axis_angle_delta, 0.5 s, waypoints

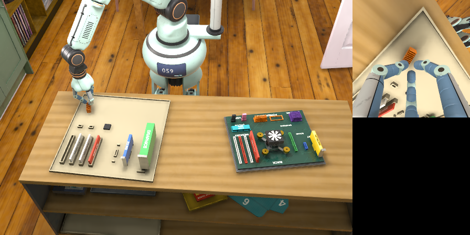R 380 -346 60, 0 2 -100, -24 97 2, 13, tips 0 -15 147, 12 8 146, -13 8 146. Base. Camera 1472 191 1176, -67 -9 -74, -9 100 -4

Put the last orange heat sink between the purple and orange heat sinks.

position: 0.1 -0.1 -0.3; rotation: -0.99 -0.10 -0.04 0.3; gripper: 1.3; thumb: 0.0 0.0 0.0; index: 0.0 0.0 0.0; middle: 0.1 0.0 0.0
base: 0.0 0.0 0.0
